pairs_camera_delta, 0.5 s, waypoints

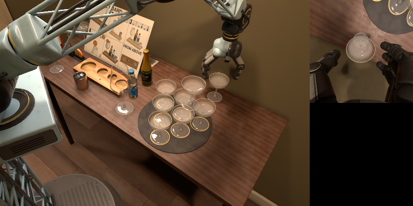R 291 -134 1068, -1 69 72, -97 -19 17, 111, tips 0 -67 176, 30 56 178, 0 67 178, -30 56 178. Base. Camera 832, 0 -69 -72

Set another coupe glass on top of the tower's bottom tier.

position x=+5 y=+26 z=+26 rotation rx=+0.0 ry=+0.1 rz=-0.1 grip=-1 thumb thumb_x=+0 thumb_y=+0 thumb_z=+0 index index_x=+0 index_y=-1 index_z=+0 middle middle_x=+0 middle_y=-1 middle_z=+1 ring ring_x=+0 ring_y=+0 ring_z=+0
